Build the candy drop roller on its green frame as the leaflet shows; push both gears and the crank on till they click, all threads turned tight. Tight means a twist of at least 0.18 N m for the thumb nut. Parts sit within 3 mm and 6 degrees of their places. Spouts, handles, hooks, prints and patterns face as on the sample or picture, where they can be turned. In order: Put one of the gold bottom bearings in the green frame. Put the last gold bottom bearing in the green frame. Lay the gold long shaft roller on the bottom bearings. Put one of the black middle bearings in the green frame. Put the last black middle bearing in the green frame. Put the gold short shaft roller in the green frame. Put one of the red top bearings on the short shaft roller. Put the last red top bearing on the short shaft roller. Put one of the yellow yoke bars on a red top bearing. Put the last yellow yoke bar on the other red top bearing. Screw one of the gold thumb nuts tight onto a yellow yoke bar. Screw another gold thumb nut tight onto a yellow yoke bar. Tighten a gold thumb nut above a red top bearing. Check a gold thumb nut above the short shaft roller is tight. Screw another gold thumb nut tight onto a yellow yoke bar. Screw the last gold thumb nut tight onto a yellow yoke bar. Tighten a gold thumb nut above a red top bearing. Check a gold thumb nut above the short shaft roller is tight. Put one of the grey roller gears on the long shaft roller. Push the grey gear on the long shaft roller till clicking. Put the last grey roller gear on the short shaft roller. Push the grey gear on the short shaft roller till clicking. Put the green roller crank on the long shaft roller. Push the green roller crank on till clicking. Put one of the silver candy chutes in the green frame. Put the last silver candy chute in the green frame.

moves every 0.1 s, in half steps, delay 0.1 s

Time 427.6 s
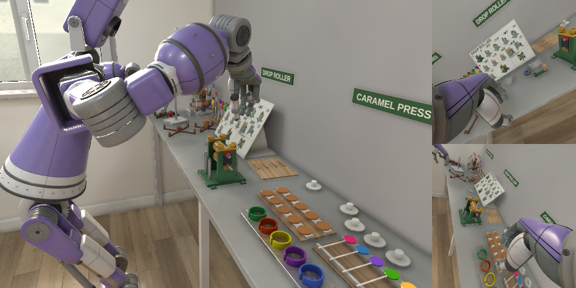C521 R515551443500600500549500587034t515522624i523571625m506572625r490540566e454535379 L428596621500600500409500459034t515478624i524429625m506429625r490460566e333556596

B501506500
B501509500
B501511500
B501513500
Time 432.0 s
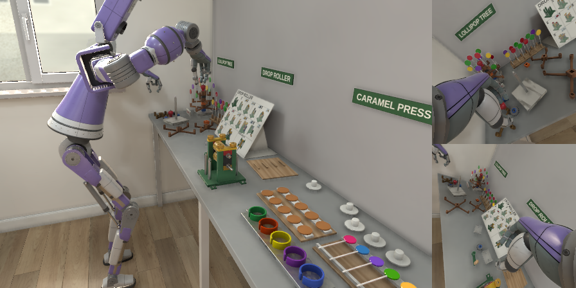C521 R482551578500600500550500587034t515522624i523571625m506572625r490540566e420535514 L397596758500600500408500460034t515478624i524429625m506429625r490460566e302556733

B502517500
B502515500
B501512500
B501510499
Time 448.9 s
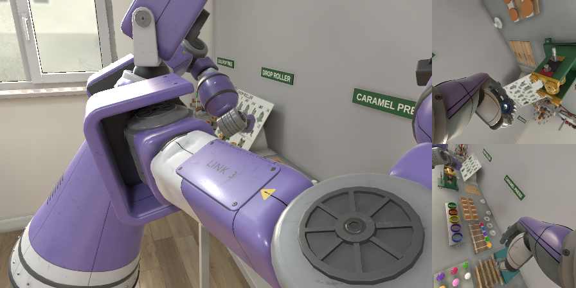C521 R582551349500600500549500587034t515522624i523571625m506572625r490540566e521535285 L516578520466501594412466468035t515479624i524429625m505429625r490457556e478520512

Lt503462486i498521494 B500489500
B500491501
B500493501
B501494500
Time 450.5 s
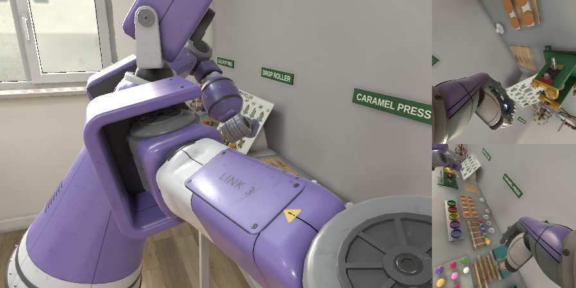C521 R585551343500600500549500587034t515522624i523571625m506572625r490540566e524535279 L518582515465501594412466468035t515479624i525429625m506429625r490457556e482523506

L498612494
L496614491e546580481
L495614491500502500500e533588481
L496608495e509594490
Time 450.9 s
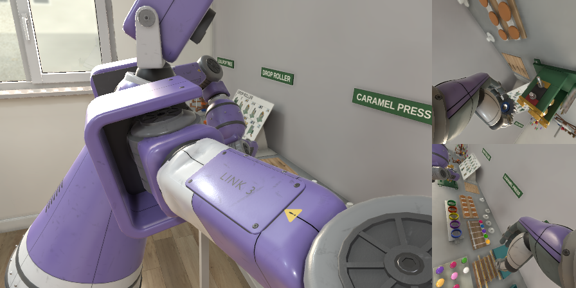C521 R585551343500600500549500587034t515522624i523571625m506572625r490540566e524535279 L518603514465500594412466467035t515479624i525429625m506429625r490457556e491537504

L497598497e490596495
L499582498e483584496
L500562500e482564496
L500544500e482546498
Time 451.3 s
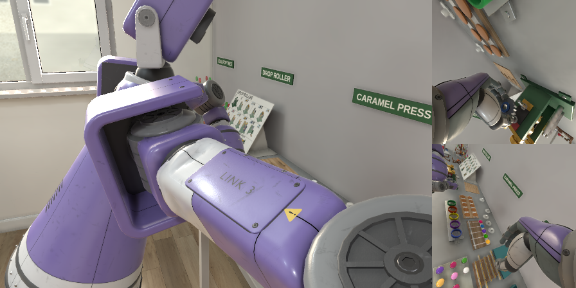C521 R585551343500600500549500587034t515522624i523571625m506572625r490540566e524535279 L518623513466500594412466468035t515479624i525429625m506429625r490457556e491556502

L500520500e489524498
hold
hold
L500500500t505462486i496522493m500518493
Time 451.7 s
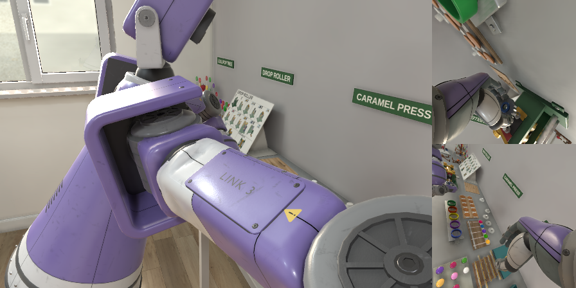C521 R585551343500600500549500587034t515522624i523571625m506572625r490540566e524535279 L518629513466500594412466468035t515479624i525429625m506429625r490457556e489562501

hold
hold
L501498502
hold
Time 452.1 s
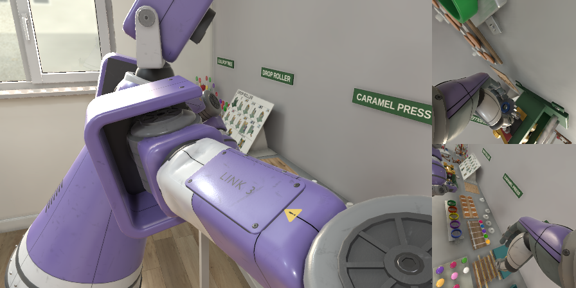C521 R585551343500600500549500587034t515522624i523571625m506572625r490540566e524535279 L518629513466500594411466468035t516479624i523429625m506429625r490457556e489562501

L501500502
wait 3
L499498503
L498498505
L497498510e486504507
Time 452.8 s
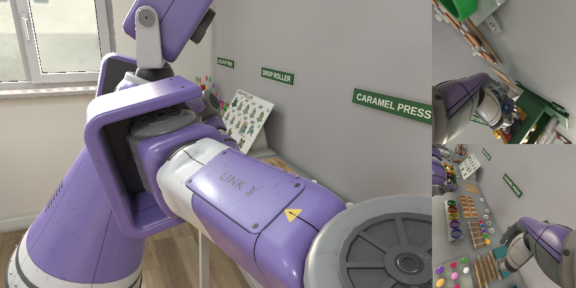C521 R585551343500600500549500587034t515522624i523571625m506572625r490540566e524535279 L518629513466500594412466468035t516479624i523429625m506429625r490457556e489562501

L495498510e480508510
L493500511e479506508
L494500513e481504507
L496498512e483504506
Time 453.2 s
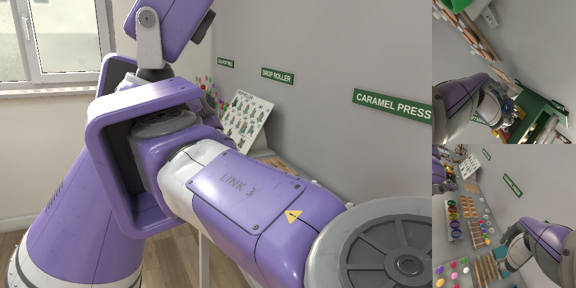C521 R585551343500600500549500587034t515522624i523571625m506572625r490540566e524535279 L517628515466500594412466468035t516479624i523429625m506429625r490457556e485563503

L496500512t502462485i498522493e481506507
L495498510e483506506
L493500511e483506506
L495500510e483506506
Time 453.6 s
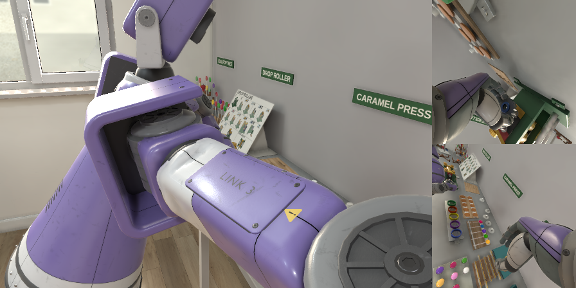C521 R585551343500600500549500587034t515522624i523571625m506572625r490540566e524535279 L516628518466500594412466468035t515479624i524429625m506429625r490457556e482564505

L498498511e482504504
L496500512e482504504
L496500512e484504504
L495500510e484504504
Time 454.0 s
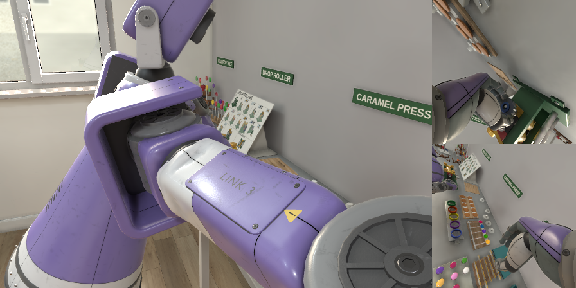C521 R585551343500600500549500587034t515522624i523571625m506572625r490540566e524535279 L516628520466500594412466468035t514479624i524429625m506429625r490457556e478564506

L496500512e482504504
L496500512e484504504
L496500512
L493498511
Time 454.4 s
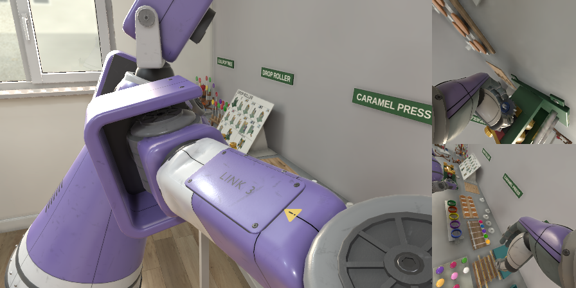C521 R585552343500600500549500587034t515522624i523571625m506572625r490540566e524535279 L515629522466500594412466468035t514479624i524429625m506429625r490457556e475565507

L495498510
L495498510t504462486
L496498512
L495498510
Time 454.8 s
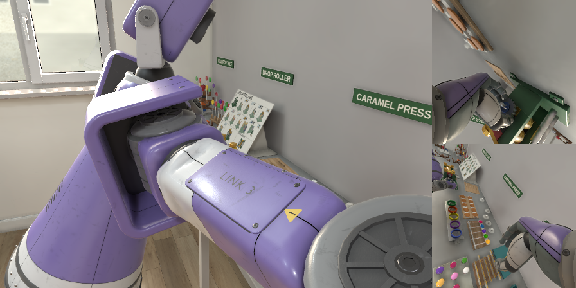C521 R585552343500600500549500587034t515522624i523571625m506572625r490540566e524535279 L514629524466500594412466468035t515479624i524429625m506429625r490457556e473565508

hold
L499500503
hold
hold
Lt502476494i498514497m500511497
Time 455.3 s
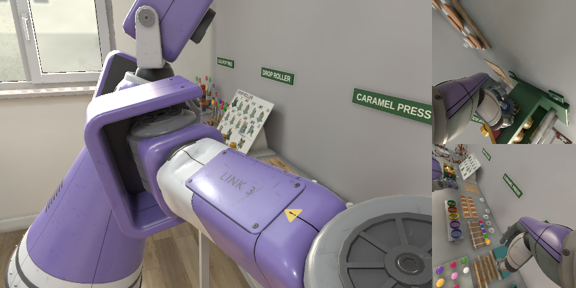C521 R585551343500600500549500587034t515522624i523571625m506572625r490540566e523535279 L513629526466500594411466468036t515480624i524429626m506429626r490457556e472564508

Lt500496500i500502500m500502500
Lt500501500i500499500m500499500
Lt500501500i500499500m500499500
Lt500501500i500498500m500498500
Lt500502500i500498500m500498500
Lt500505500i499494500m500494500r500501503
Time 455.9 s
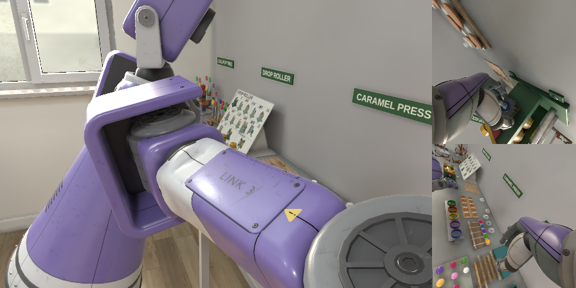C521 R585551343500600500549500587034t515522624i523571625m506572625r490540566e524535279 L513628526466500594411466468041t515482624i525426626m506427626r490457556e472564508

Lt500503500i499495500m500496500r500501505
Lt500501500i499498500r500501505
Lt500499500i500501500r500501506
L502500495r500501505
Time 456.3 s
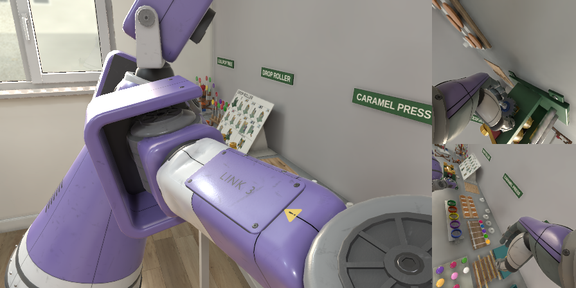C521 R585552343500600500549500587034t515522624i523571625m506572625r490540566e524535279 L513628526466500594412466468048t515485624i524421626m506422626r490458561e472564508

L506502481m500500499r500501504
L508502476
L506502483
hold
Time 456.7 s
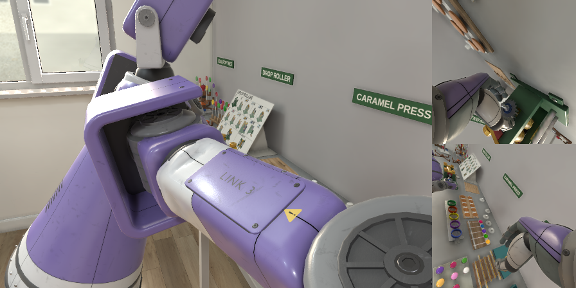C521 R585552343500600500549500587034t515522624i523571625m506572625r490540566e524535279 L514629523466500594412466468047t515484624i524422626m506423625r490460566e473565507

hold
hold
Lt500495500i500506499m500504500
Lt500490500i500511499m500509500
Lt500488500i500513500m500511500
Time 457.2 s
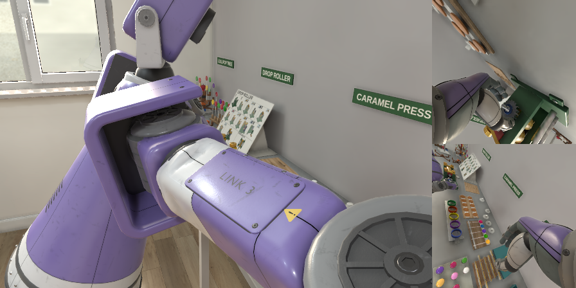C521 R585551343500600500549500587034t515522624i523571625m506572625r490540566e524535279 L515629522466500594412466468045t515483624i524424626m506423625r490460566e474566507

Lt500489500i500510500m500511500
Lt500492498i499503499m500504499
Lt500501500i500501500m500501500
Lt499500500
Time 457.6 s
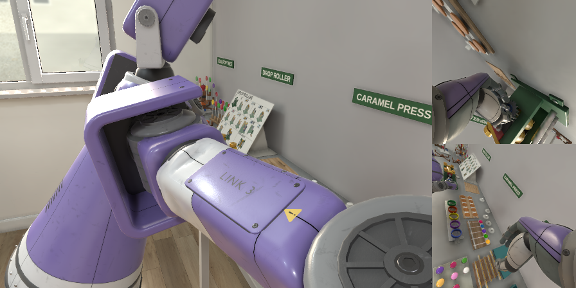C521 R585551343500600500549500587034t515522624i523571625m506572625r490540566e524535279 L515629522466500594412466468018t515470624i524437625m506436625r490460566e474566507

Lt501484495i499509498m500508497r500500499
Lt500501500i500501500m500500501r500500501
Lt500498500i500502500m500501500r500500501
L499500503t501488496i499506498m500505498r500500498
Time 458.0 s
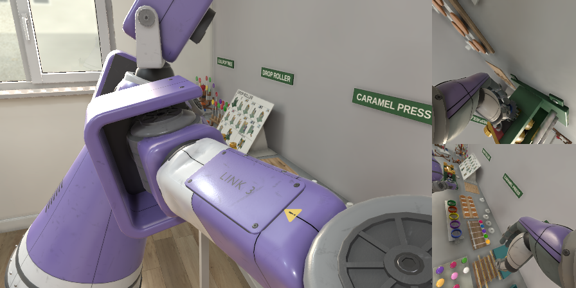C521 R585551343500600500549500587034t515522624i523571625m506572625r490540566e524535279 L514629522466500594412466468008t515463622i523441624m506439624r490460565e474566507

L497500510t503475490i498513496m499512495
L495500515t500506502i500496501m500498501r500500501
L497500516t500511503i501491502m500494503r500500502
L494500519t499512504i501490503m501493504
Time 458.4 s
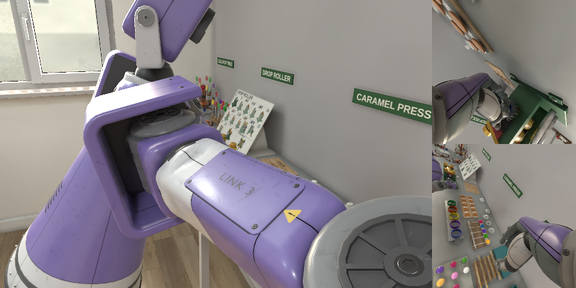C521 R585551343500600500549500587034t515522624i523571625m506572625r490540566e524535279 L514629523466500594411466469001t515461622i523445623m506444622r490460564e473565507

L493500520t499505501i502488503
L493500522t500499500i502487504m501494503
L493500522i502486504m501493503
Li502484505m500492504
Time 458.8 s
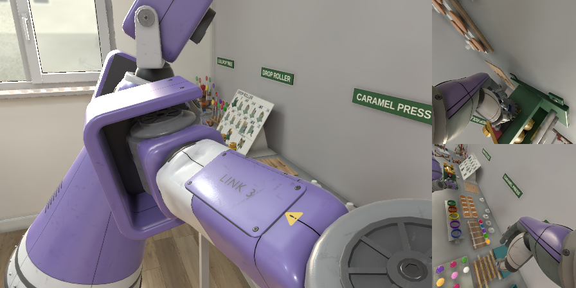C521 R585552342500600500549500587034t515522624i523571625m506572625r490540566e523535279 L514629523467501594411466469012t515470625i523445623m506442623r490460566e472565508

Li502483505
Li502482505m500491505
Li503481504m501491504
L493500526i503480504m501490504
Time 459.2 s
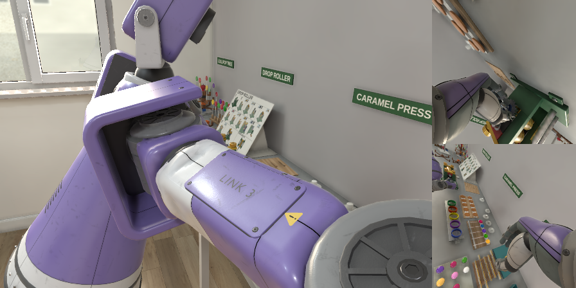C521 R585552342500600500549500587034t515522624i523571625m506572625r490540566e524535279 L514629523467501594411466470012t515469625i523444623m506441624r490460566e472565508

L491500533i503479504m501489504
L490502536503496501500i503478505
L488502537i504477505m501488505
L489502538i504476505m501487505
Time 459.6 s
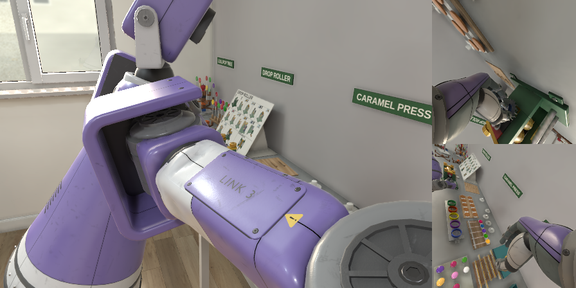C521 R585552342500600501549499587034t515522624i523571625m506572625r490540566e523535279 L514629523468501595411466470012t515469625i523443623m506441624r490460566e472565508

L488502541i504474505
Li504473505m500487506
L486502542i505472505m500486506
Li505470505
Li505469504m501485506
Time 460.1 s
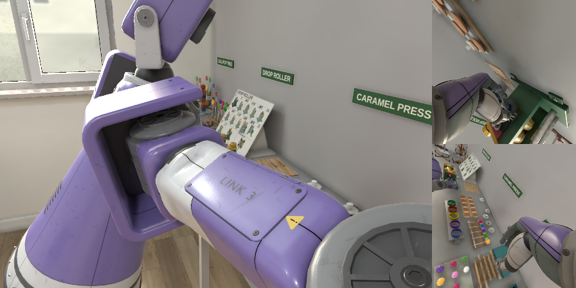C521 R585552342500600501549499587034t515522624i523571625m506572625r490540566e523535279 L514629523468502595411466470012t515469625i523443624m506440624r490460566e472565508

Li505468503
L487502545i506467503
Li506467503m500485505
Li506466503m500484505
Li506465503
R500504523500502500500 L492502531t500506500i505458501m500477505
R503512544500506500500 L500502513t500512500i504453498m500470503
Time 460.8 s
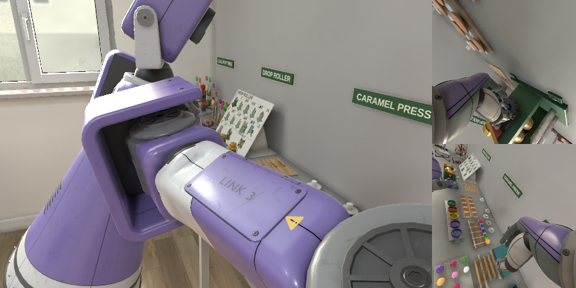C521 R585552342500600501549499587034t515522624i523571625m506572625r490540566e524535279 L513628523468501595411466470014t515469625i523441624m506438625r490460566e471565508

R506526573498510501500 L511504489t500514500i503453496m500466501
R509538593498516501500 L521504458i497507499m500475500
R507538583500514500500 L521500443i497523502m500505498
R505530560502512499500 L517498453i498523502m500516499
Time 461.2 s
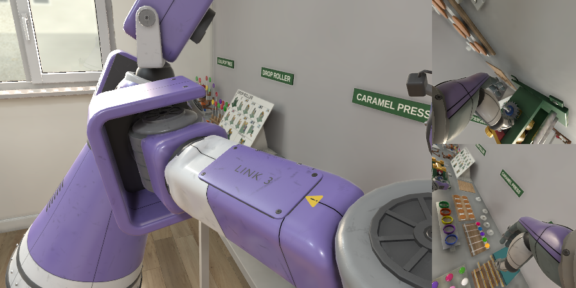C521 R586557357500600500556500583034t515522624i523571625m506572625r490540566e528535283 L516629519466500594412466468062t515483625i525405624m506405626r490460566e475567506

R502520546502508499500 L512500470i499512500m500514499
R501518542500508500500 L509502473m500507499e494530489
R503518544500508500500 L513504467497502499500e458562484
R505520547500508500500 L510498471500502500500m500501500e428584478
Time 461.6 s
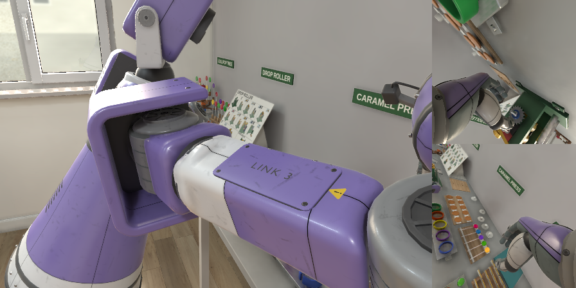C521 R587562367500600500561500579034t515522624i523571625m506572625r490540566e534535287 L518629512466500594412466468046t515484625i524423625m506422625r490460566e478571503

R505530571500512500500 L511478468e428586467
R507544600500518500500 L512456463500500500500e440578460
R511552620499520498500e566498580 L515424465487502494500e452540480
R511552622499520498500e566500591 L511400477471506490500e462500508
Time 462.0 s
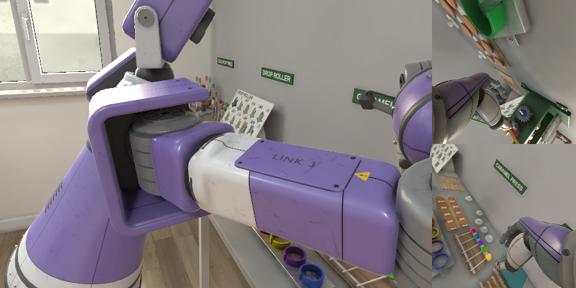C521 R588569383500600500569500573034t515522624i523571625m506572625r490540566e542535295 L521623504466502594412465469046t515484625i524423625m506422625r490460566e465588497

R509550621501522497500e561504599 L506388493456510485500e466462534
R509554621502522499500e556512609 L501394502444514482500
R511552620502522499500 L501394508440514482500
R511552620500522500500 L501396508438514483500
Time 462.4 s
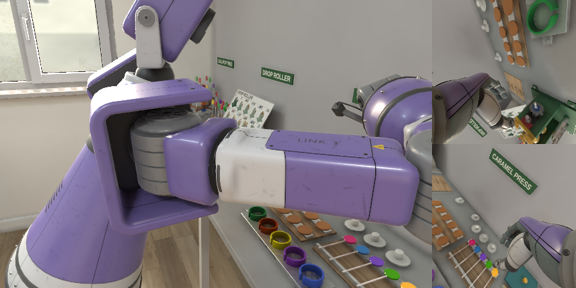C521 R591579407500600500579500562034t515522624i523571625m506572625r490540566e555536315 L522603502475537590406468487046t515484625i524423625m506422625r490460566e457583502

R511552620499522498500 L502398510439514485500
R509550616499520498500 L500400511439512486500
R508550612499520498500e507520626 L500398513436512488500
R509544599502518499500e497516612 L500400513434512490500
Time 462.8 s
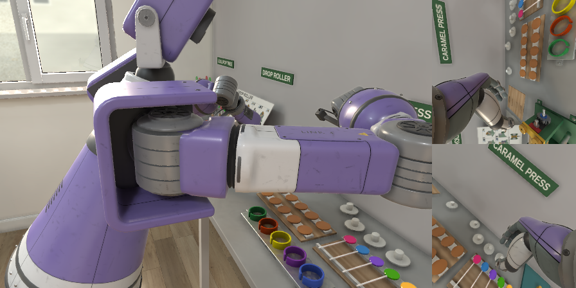C521 R593590432500600499587501550034t515522624i523571625m506572625r490540566e562541341 L523584503488573568403476509046t515484625i524423625m506422625r490460566e448566510

R508534578502514499500 L503398514434512490500
R506522551502510499500 L503402514435512492500
R507510523 L503408514438512493500
R503504507499502498500 L502414512440512495500
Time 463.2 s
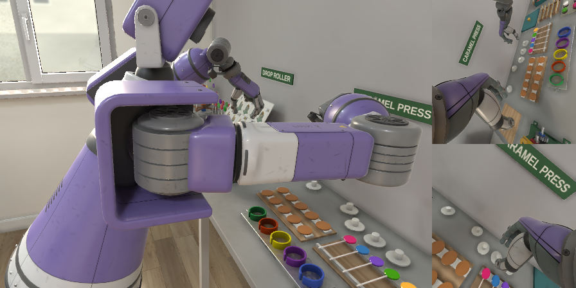C521 R594596446500600500591500542034t515522624i523571625m506572625r490540566e561544359 L524564505497595530404489526046t515484625i524423625m506422625r490460566e442556513

L503436507454510498500
L502456506470506499500
L501478504
L501492502496500500500
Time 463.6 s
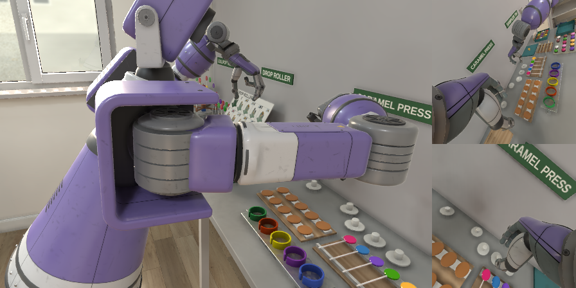C521 R594596446500600500591500541034t515522624i523571625m506572625r490540566e561544361 L524552505500600501406500533046t515484625i524423625m506422625r490460566e449555514

hold
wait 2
B500502500
B499504500
B499506500
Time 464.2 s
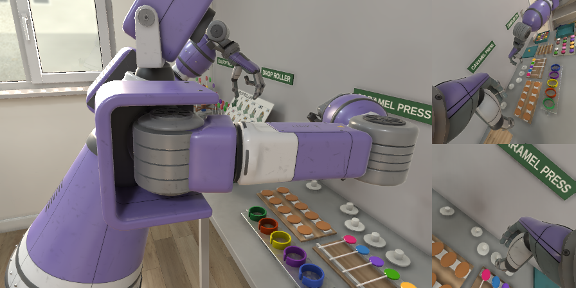C521 R594596446500600500591500541034t515522624i523571625m506572625r490540566e561544361 L524552505500600500406500533046t515484625i524423625m506422625r490460566e450554514

B499508500
R500500500 B499510500
B498511500
B497513500
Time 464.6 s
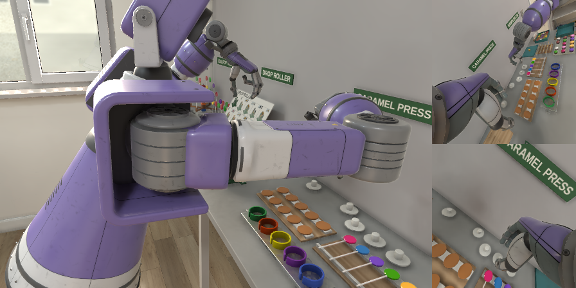C521 R593596449500600500591500541034t515522624i523571625m506572625r490540566e559544364 L523552508500600501406500533046t515484625i524423625m506422625r490460566e448554517

B497515500
B497517500
B497519500
B497521500
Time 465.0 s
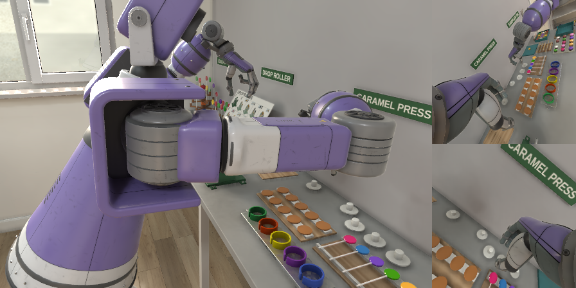C521 R590596454500600500591500541034t515522624i523571625m506572625r490540566e556544369 L519552513500600501406500533046t515484625i524423625m506422625r490460566e445554522

B497523499
B496524499
B496526500
B495527500
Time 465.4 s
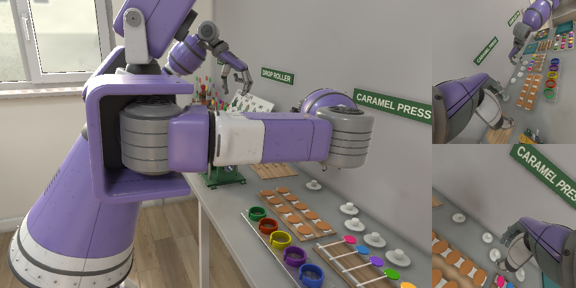C521 R585596462500600500591500541034t515522624i523571625m506572625r490540566e552544377 L515552521500600501406500533046t515484625i524423625m506422625r490460566e441554530

B495529500
B495531500
B495532500
B495533499
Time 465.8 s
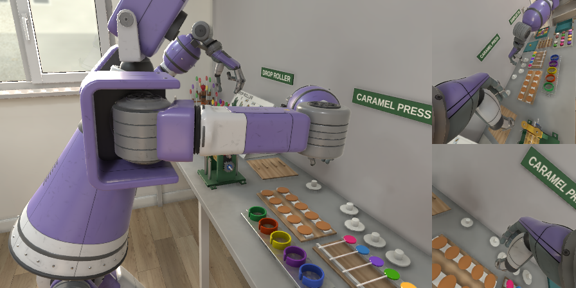C521 R579596472500600500591500541034t515522624i523571625m506572625r490540566e546544387 L509552532500600501406500533046t515484625i524423625m506422625r490460566e435554540

B494534499
B494536500
B494536500
B494538500
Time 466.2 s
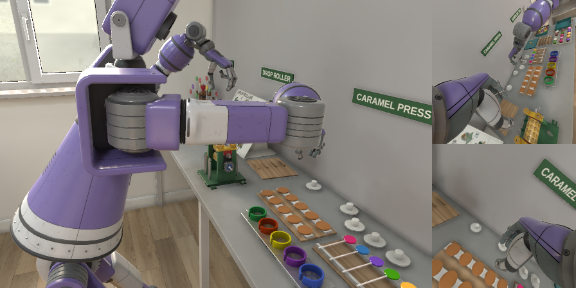C521 R573596484500600500591500541034t515522624i523571625m506572625r490540566e539544399 L503552544500600501406500533046t515484625i524423625m506422625r490460566e428554552

B494538500
B494540500
B493541499
B493541499
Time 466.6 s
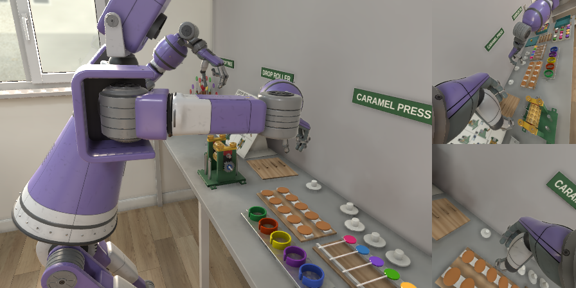C521 R565596498500600500591500541034t515522624i523571625m506572625r490540566e531544413 L495552558500600501406500533046t515484625i524423625m506422625r490460566e420554566

B493542500
B493542500
B493543500
B493544499
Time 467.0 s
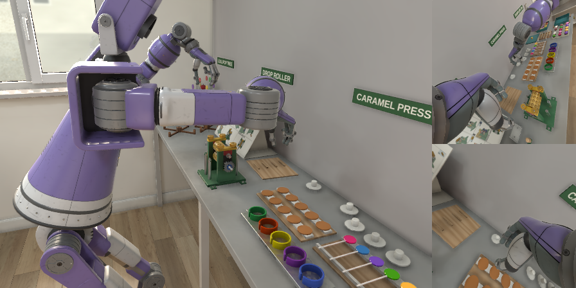C521 R556596513500600500591500541034t515522624i523571625m506572625r490540566e522544428 L486552573500600501406500533046t515484625i524423625m506422625r490460566e412554581

B493543500
B493543500
B493544500
B493544499
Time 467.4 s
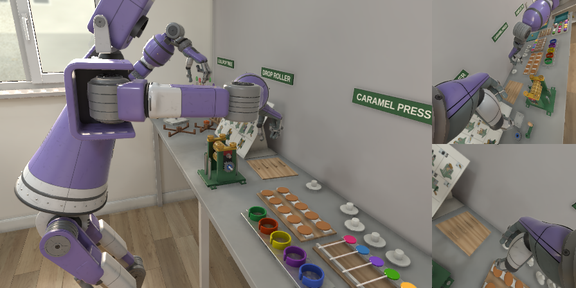C521 R548596529500600500591500541034t515522624i523571625m506572625r490540566e513544443 L478552588500600501406500533046t515484625i524423625m506422625r490460566e403554597

B493544499
B493544499
B493543500
B493543500
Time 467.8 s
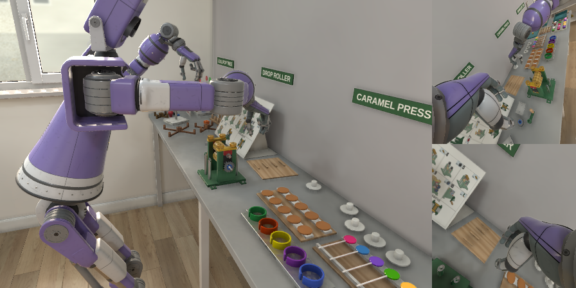C521 R539596544500600500591500541034t515522624i523571625m506572625r490540566e505544459 L469552604500600501406500534046t515484625i524423625m506422625r490460566e395554613

B493542500
B493541499
B493541500
B493540500
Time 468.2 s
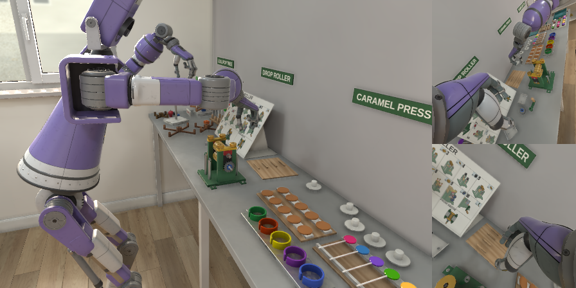C521 R530596559500600500591500541034t515522624i523571625m506572625r490540566e496544474 L461552619500600501406500534046t515484625i524423625m506422625r490460566e386554628

B493540500
B494539499
B494537500
B494537500
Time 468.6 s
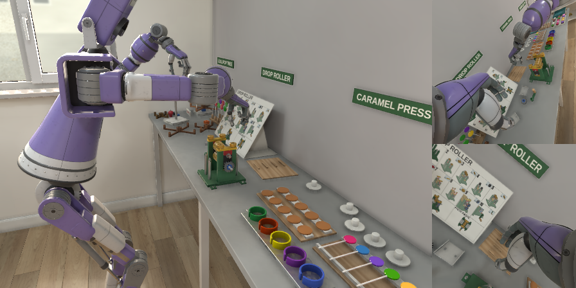C521 R522596574500600500591500541034t515522624i523571625m506572625r490540566e488544488 L452552634500600500406500534046t515484625i524423625m506422625r490460566e378554643

B494535500
L499500498 B495534499
B495532499
B495532500
